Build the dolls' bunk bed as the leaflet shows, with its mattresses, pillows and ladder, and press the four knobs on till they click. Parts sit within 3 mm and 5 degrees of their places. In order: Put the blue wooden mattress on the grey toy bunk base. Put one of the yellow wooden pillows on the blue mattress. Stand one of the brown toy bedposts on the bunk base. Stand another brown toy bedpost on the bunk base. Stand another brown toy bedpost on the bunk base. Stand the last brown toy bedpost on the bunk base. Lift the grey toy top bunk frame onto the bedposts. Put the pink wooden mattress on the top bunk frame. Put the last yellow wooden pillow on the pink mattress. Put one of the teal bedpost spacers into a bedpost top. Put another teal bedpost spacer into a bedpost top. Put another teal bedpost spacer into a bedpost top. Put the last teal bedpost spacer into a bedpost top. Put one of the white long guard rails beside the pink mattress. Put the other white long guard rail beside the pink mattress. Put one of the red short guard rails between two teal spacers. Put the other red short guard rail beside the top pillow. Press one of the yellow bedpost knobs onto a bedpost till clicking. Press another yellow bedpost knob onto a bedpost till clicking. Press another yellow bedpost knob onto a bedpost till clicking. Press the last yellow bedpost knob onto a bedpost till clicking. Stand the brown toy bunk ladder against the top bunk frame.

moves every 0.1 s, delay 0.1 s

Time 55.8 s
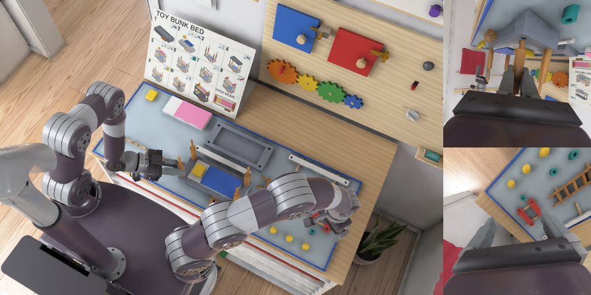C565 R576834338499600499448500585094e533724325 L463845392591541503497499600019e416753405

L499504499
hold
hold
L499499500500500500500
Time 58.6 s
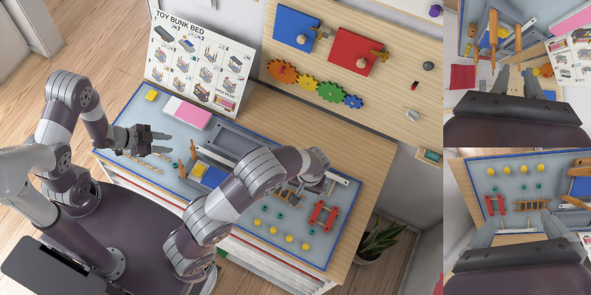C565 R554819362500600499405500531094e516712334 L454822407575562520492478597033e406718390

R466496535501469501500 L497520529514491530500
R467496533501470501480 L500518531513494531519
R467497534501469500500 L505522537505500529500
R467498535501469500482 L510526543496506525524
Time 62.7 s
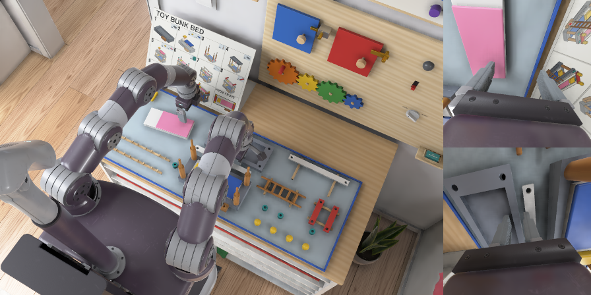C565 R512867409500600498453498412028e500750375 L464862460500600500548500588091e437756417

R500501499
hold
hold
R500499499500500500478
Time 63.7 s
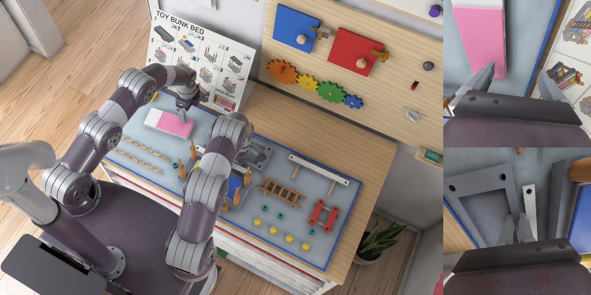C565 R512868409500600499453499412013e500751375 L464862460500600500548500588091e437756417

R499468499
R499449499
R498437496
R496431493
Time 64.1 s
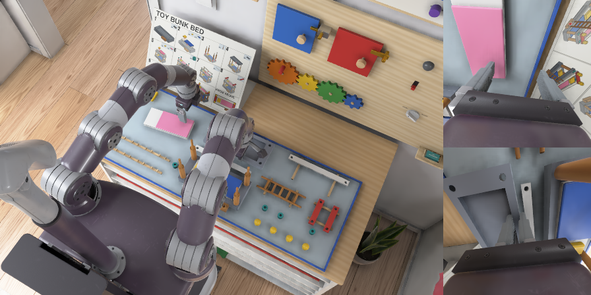C565 R512857408500600499453499412014e499741372 L464862460500600500548500588091e437756417

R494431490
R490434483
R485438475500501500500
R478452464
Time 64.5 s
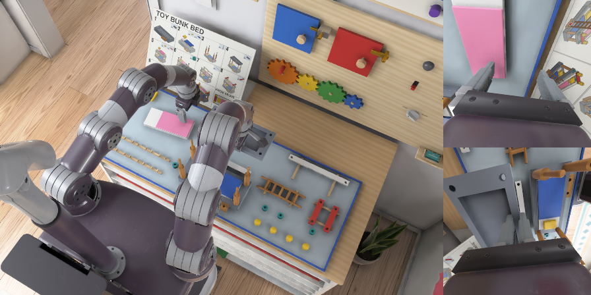C565 R510832405500600500453500412013e494720360 L464862460500600500548500588091e437757417

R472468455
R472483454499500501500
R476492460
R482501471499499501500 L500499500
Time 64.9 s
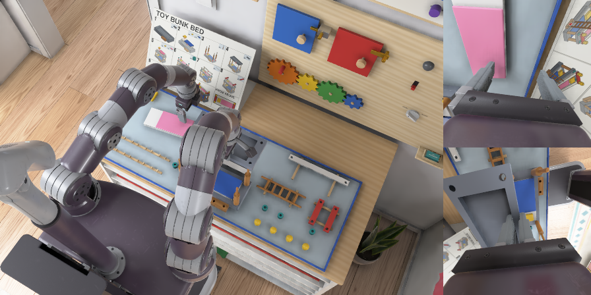C565 R499815387500600500452500412013e486706343 L464862460500600500548500588091e437757417

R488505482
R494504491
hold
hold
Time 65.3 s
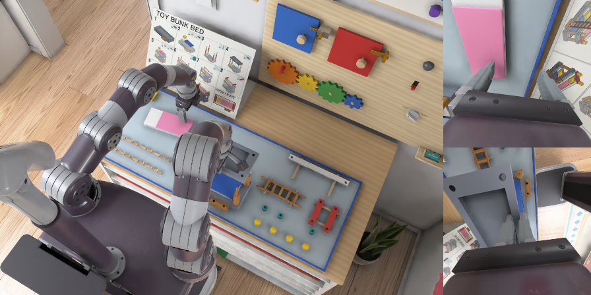C565 R494816379500600498453498412013e483704339 L464862460500600500548500588091e437757417

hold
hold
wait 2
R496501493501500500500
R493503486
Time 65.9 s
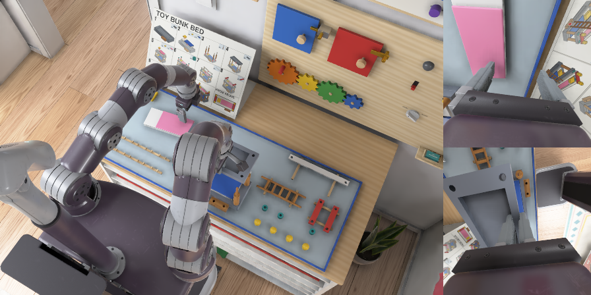C565 R493816379499600499453498412013e483704339 L464862460500600500548500588091e437757417

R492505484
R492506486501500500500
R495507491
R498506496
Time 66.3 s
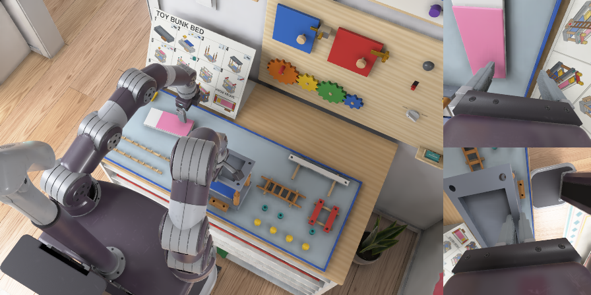C565 R490819373500600500452499412013e482703337 L464862460500600500548500588091e437757417

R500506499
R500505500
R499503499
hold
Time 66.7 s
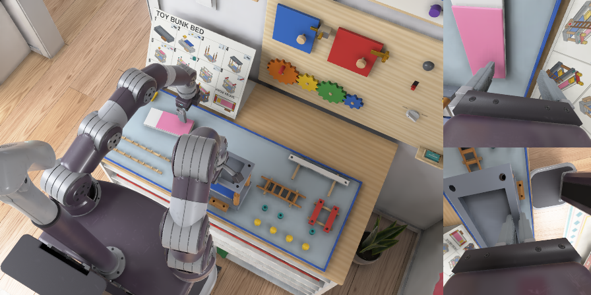C565 R490822373499600499452499412013e483705339 L464862460500600500548500588091e437757417

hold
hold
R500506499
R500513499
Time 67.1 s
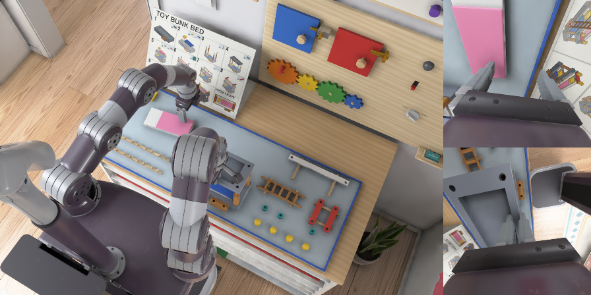C565 R490822373499600499452499412013e482705339 L464862460500600500548500588091e437757417

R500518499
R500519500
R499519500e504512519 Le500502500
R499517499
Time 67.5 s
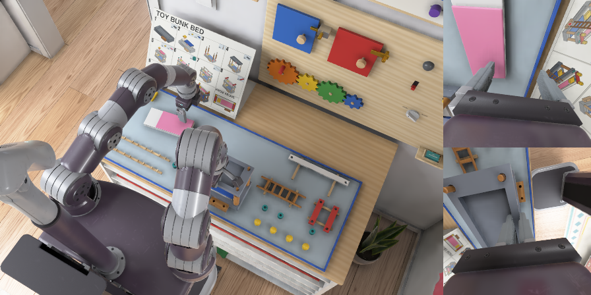C565 R490831373499600499452499412013e484709345 L464862460500600500548500588091e437757417

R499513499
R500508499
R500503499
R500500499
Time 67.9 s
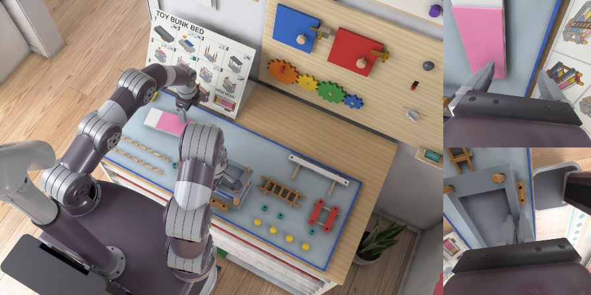C565 R490837373499600499453499412014e485713350 L464862460500600500548500588091e437757417

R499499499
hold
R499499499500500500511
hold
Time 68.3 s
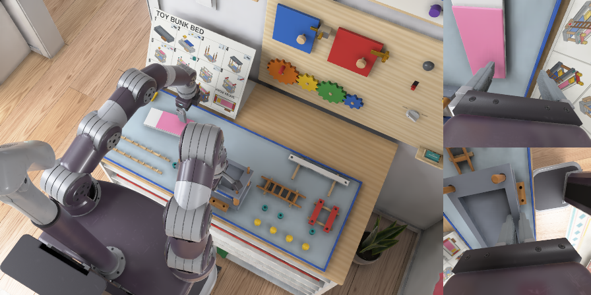C565 R490837373500600499453499412013e485713351 L464862460500600500548500588091e437757417

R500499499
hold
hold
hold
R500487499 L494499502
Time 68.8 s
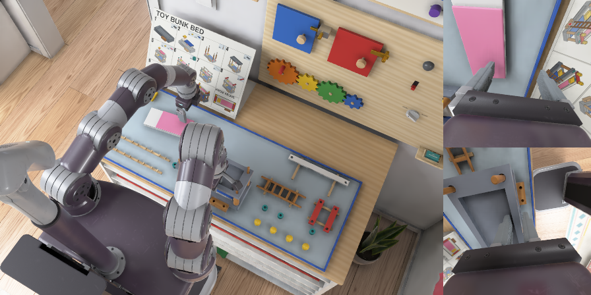C565 R490837373500600499453499412024e485713351 L464862460500600500548500588091e437757417

R503473498500503500500 L489499504
R513462496500510500500 L492498503
R524458492500517500500
R534467489500524500500 L500499499
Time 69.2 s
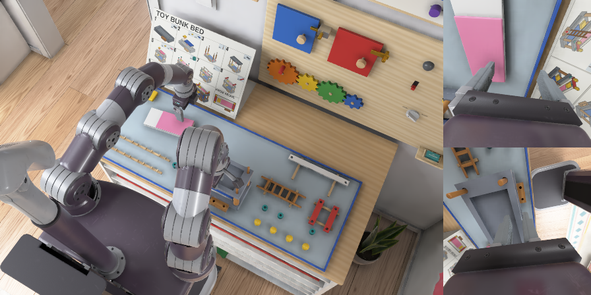C565 R492827372500600500447500415024e485707343 L461862462500600500548500588091e435756418

R541482488499529500500
R544495487499531500500
R544504487499531499500
R545510486499531499500
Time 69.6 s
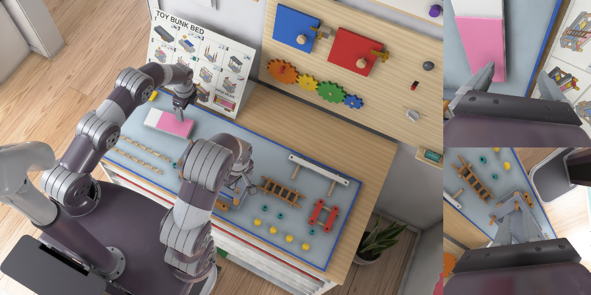C565 R508818367499600500419499441024e490703334 L462862461500600500548500588091e435757418

R546515485499532499505
R547523485499532499500
R547530486499530499506
R543539487500527499500
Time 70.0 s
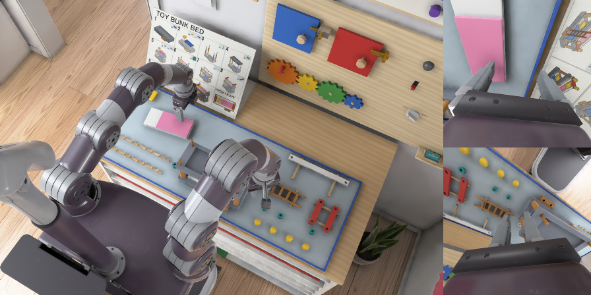C565 R527825362498600500402498483030e503708336 L462862461500600500548500588091e435756418

R537546488500523498500
R528551490500517498500
R520552493500512498500
R512548495500508498500
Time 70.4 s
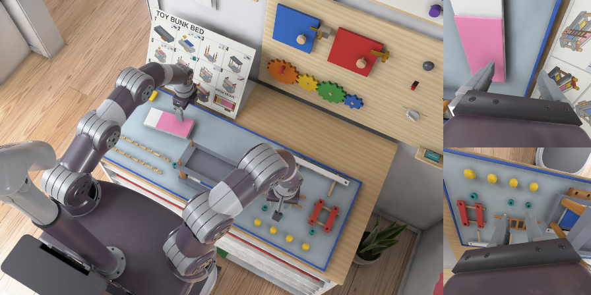C565 R542844357498600500401498515034e520723340 L462862461500600500548500588091e435756418

R505540497500504499500
R502529498
R500520498
R499510499
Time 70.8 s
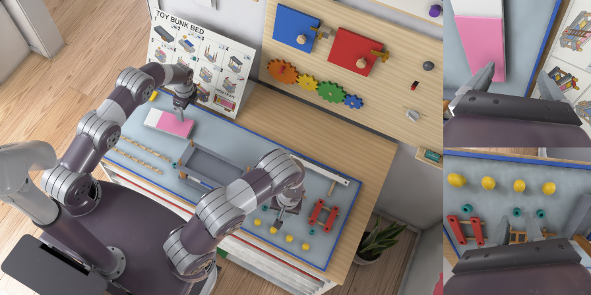C565 R546860356498600499403498523034e529737344 L462862461500600500548500588091e435756418

hold
hold
hold
hold
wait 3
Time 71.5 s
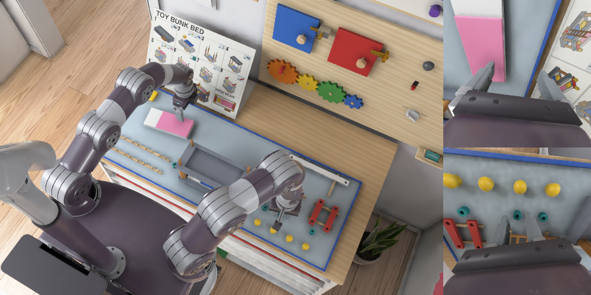C565 R546864356499600499403499523034e529740344 L462862461500600500548500588091e435756418

hold
L488499492500497499500
L476498483500494499500
L467498477500493500500
L465498477500493500500
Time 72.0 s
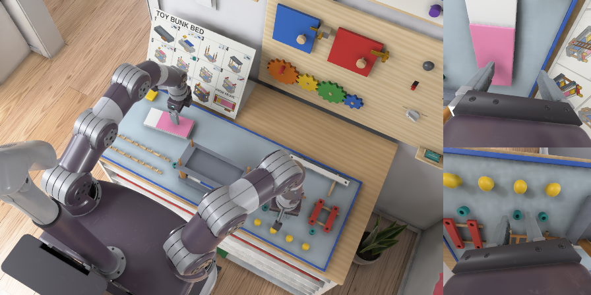C565 R546864356499600499403499523034e529740344 L455861457501600501543499590091e433752418

L471500481499494500500
L479500486499495501500
L489500493
hold
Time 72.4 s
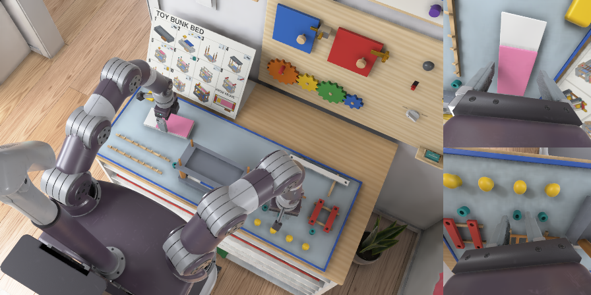C565 R546864356499600499403499523034e529740344 L445862451501600501536499593091e428745417

L500499499500500500500
hold
hold
hold
L499506500
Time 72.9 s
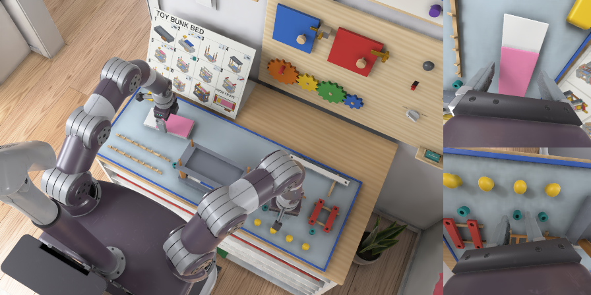C565 R546864356499600499403499523034e529740344 L445862450500600500536500593091e428744417

L499512499
R499499500 L499513499
L500510500
L499507499
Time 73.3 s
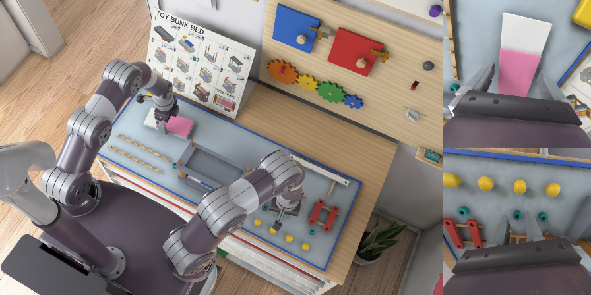C565 R546864356499600499403499523034e529740345 L445866450500600500536500593091e429748418

L499503499
hold
hold
L500499500500500500474
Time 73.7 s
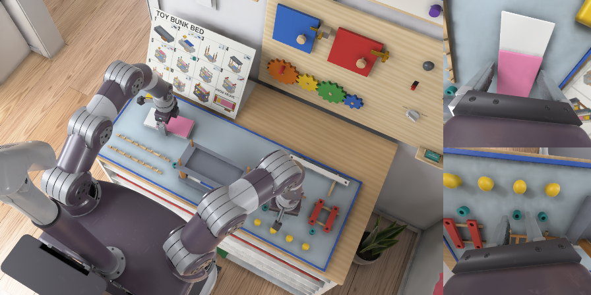C565 R546864356499600499403499523034e529739345 L445868450500600500536500593091e429750419

hold
hold
L499500499
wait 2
L499486499
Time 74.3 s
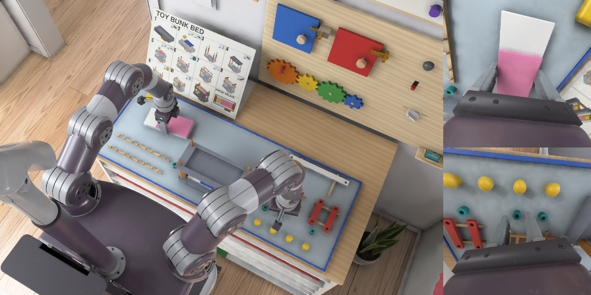C565 R546864356499600499403499523034e529740345 L445868450500600500536500593077e429750419

L499471499
L500453500
L500441499
L502435498
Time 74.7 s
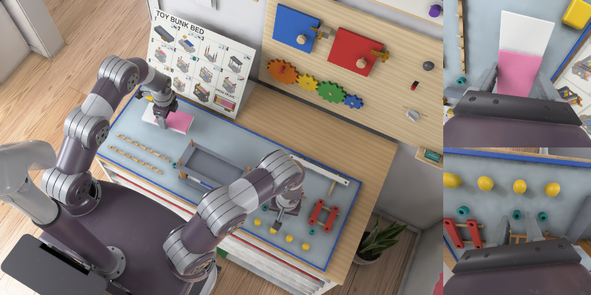C565 R546864356499600499403499523034e529740345 L445857450500600501536499593077e427741416

L505436493
L514443481
L523451468499501500500
L530461458499502500500
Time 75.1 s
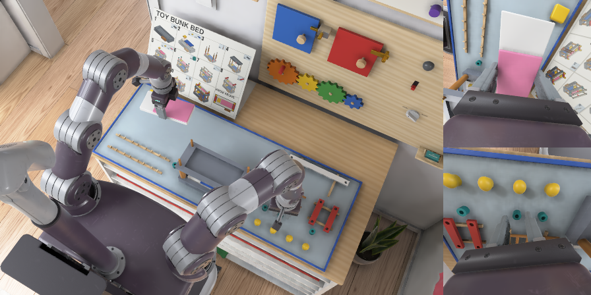C565 R545864356499600499403499523034e529740345 L449829445500600501536499593077e425722406

L533467454499502500500
L534470452499503500500
L534470452499503500500
L534470452499504499500
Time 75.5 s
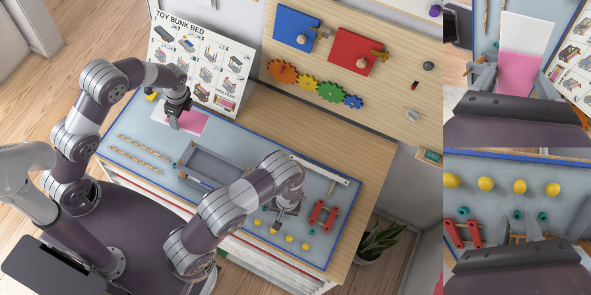C565 R546864356499600499403499523034e529740345 L463816426500600501539499592077e428711390

L534470452499504499500
L534470452499504499500
L534472452499504499500
L534484452499504500500
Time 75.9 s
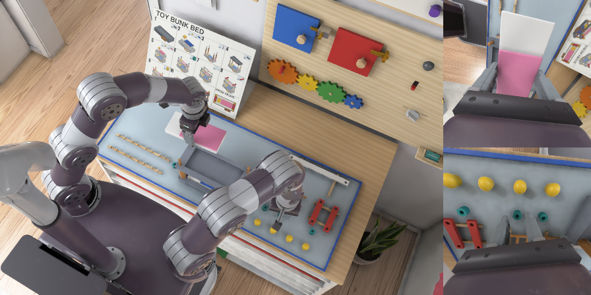C565 R546864356499600499403499523034e529740345 L475805408500600501543499590077e430705377

L533501454500503500500
L523526467500502499500
L512546482
L504550494499501499500
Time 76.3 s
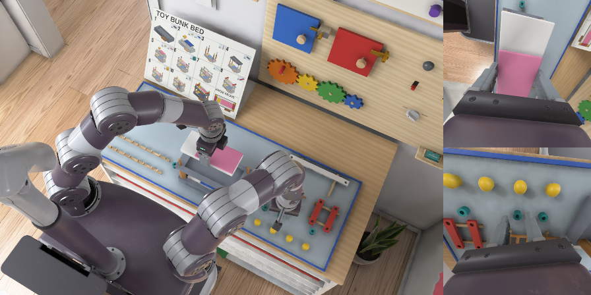C565 R546864356499600500403499523034e529740345 L488806390500600501547499588077e437707369

L500542498
L499531499
L499521499
L499510499
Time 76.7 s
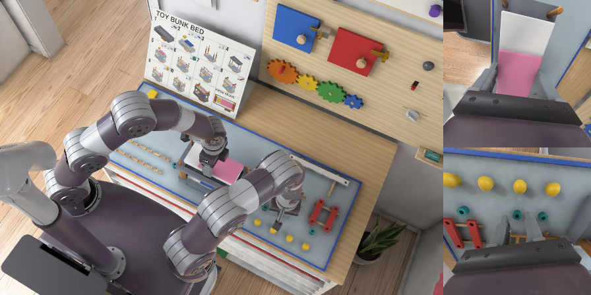C565 R546864356499600499403499523034e529740345 L489826389500600500548500588077e446716372

hold
hold
L499498500
hold
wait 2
